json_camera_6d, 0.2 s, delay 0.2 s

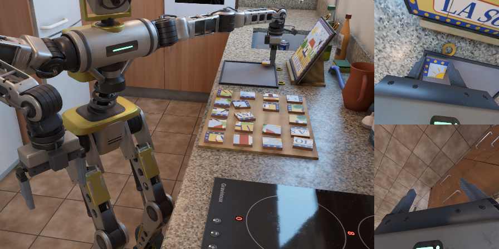R -281 143 817, -1 88 47, 72 -32 62, 110. L 394 -298 1744, -1 88 47, -16 46 -87, 55. Base. Camera 584, 1 -88 -47
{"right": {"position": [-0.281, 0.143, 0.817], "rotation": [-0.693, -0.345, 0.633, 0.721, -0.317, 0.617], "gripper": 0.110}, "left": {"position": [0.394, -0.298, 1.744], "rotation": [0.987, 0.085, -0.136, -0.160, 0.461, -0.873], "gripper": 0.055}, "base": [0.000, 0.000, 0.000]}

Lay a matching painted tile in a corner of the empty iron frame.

{"right": {"position": [-0.281, 0.143, 0.817], "rotation": [-0.693, -0.345, 0.633, 0.721, -0.317, 0.617], "gripper": 0.110}, "left": {"position": [0.394, -0.289, 1.749], "rotation": [0.987, 0.088, -0.135, -0.160, 0.461, -0.873], "gripper": 0.049}, "base": [0.000, 0.000, 0.000]}
